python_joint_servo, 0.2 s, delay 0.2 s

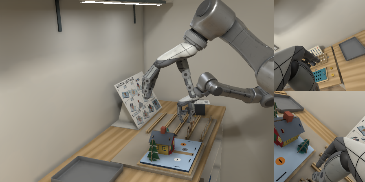R joints -1 37 -11 122 21 -75 32, 523 -368 922, 1 5 -100, 100 -6 0, 5, tips 16 35 135, 17 66 136, 7 47 80, -11 43 71. L joints 56 66 -35 133 61 -96 68, 589 251 1249, 0 0 -100, -100 0 0, 104, tips 9 10 133, 25 -112 135, 6 -113 135, -11 -113 131. Torso joints 850. Base. Camera 574 996 1465, 14 -95 -27, -99 -13 -3
right.servo_j([-0.021, 0.648, -0.199, 2.135, 0.367, -1.303, 0.565])
right.gripper.move(0.005)
right.move_thumb(0.016, 0.035, 0.135)
right.move_index(0.017, 0.066, 0.136)
right.move_middle(0.007, 0.047, 0.080)
right.move_ring(-0.011, 0.043, 0.071)
left.servo_j([0.985, 1.157, -0.610, 2.315, 1.071, -1.682, 1.187])
left.gripper.move(0.104)
left.move_thumb(0.009, 0.010, 0.133)
left.move_index(0.025, -0.112, 0.135)
left.move_middle(0.006, -0.113, 0.135)
left.move_ring(-0.011, -0.113, 0.131)
torso.move(0.850)
base.move(0.000, 0.000, 0.000)

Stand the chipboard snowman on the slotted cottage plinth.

right.servo_j([-0.072, 0.540, -0.235, 2.129, 0.079, -1.349, 0.714])
right.move_index(0.017, 0.065, 0.136)
right.move_ring(-0.011, 0.044, 0.070)
left.servo_j([0.985, 1.156, -0.611, 2.313, 1.069, -1.682, 1.187])
